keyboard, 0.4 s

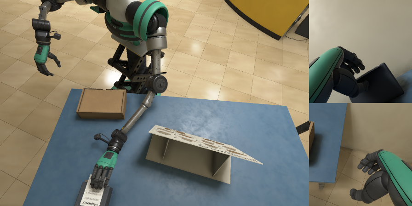R -519 695 628, 16 99 1, -42 8 -90, 50, tips 15 15 125, 21 79 125, 4 80 125, -12 80 122, -28 82 109. L -210 775 72, -23 43 -87, 11 90 41, 26, tips 15 -26 124, 21 -67 125, 4 -67 125, -12 -68 122, -28 -69 110. Base. Camera 1631, 4 85 52, 100 -4 0

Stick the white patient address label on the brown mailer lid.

R> x1 L> d2 w11 x13 thumb 0 -6 0 index 0 7 0 middle 0 8 0 ring 0 9 0 little 1 10 0
